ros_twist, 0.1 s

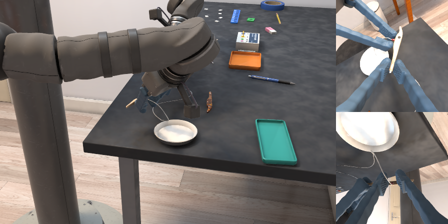R 457 -104 73, -58 34 -74, -36 -92 -14, 16. L 456 -31 75, 12 -77 -63, -87 23 -44, 6. Camera 870 -792 487, -40 78 -48, 89 46 0

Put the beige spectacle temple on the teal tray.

right_twist: {linear: {x: 0.047, y: -0.037, z: 0.078}, angular: {x: -0.08, y: -0.25, z: -0.04}}
right_gripper: {position: 0.016}
left_twist: {linear: {x: 0.000, y: 0.000, z: 0.000}, angular: {x: 0.00, y: 0.00, z: 0.00}}
left_gripper: {position: 0.000}
